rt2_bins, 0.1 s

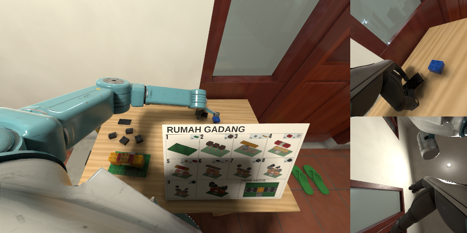R 377 -242 430, 90 21 38, -43 54 72, 96, tips 15 -12 123, 21 106 124, 4 106 125. L 611 143 30, 0 0 -100, -99 -17 0, 16, tips 17 -25 107, 17 -66 108, 6 -45 63. Base. Head 29 52. Camera 145 36 585, 55 30 -78, 48 -88 0

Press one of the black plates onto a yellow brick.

0 128 128 128 128 128 128 0 128 128 128 128 128 128 128 128 128 128 128 130 128 128 128 253 128 128 128 128 128 128 128 128 128 128 128 128 128 128
